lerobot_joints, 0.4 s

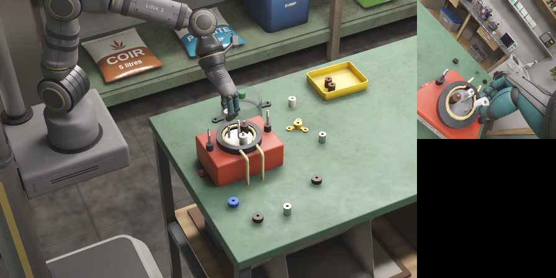R joints 47 5 19 106 -41 58 82, 383 -277 154, 0 0 -100, -3 -100 0, 13, tips 13 26 105, 20 51 105, 5 52 106. Torso joints 498. Base. Camera -146 -1448 1173, 28 70 -65, 91 -41 -5
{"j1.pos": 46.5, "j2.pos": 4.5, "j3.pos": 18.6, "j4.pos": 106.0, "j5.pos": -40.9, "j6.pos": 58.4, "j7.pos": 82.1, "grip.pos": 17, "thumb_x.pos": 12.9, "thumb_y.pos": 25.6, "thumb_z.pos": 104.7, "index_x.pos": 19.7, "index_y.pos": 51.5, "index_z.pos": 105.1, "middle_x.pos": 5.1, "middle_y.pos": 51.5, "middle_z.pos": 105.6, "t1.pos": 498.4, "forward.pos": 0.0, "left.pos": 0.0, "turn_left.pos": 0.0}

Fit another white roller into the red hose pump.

{"j1.pos": 46.1, "j2.pos": 5.5, "j3.pos": 18.5, "j4.pos": 107.2, "j5.pos": -42.1, "j6.pos": 57.5, "j7.pos": 84.3, "grip.pos": 0, "thumb_x.pos": 13.0, "thumb_y.pos": 33.5, "thumb_z.pos": 102.8, "index_x.pos": 19.6, "index_y.pos": 49.0, "index_z.pos": 104.6, "middle_x.pos": 4.9, "middle_y.pos": 47.0, "middle_z.pos": 103.8, "t1.pos": 498.5, "forward.pos": 0.0, "left.pos": 0.0, "turn_left.pos": 0.0}
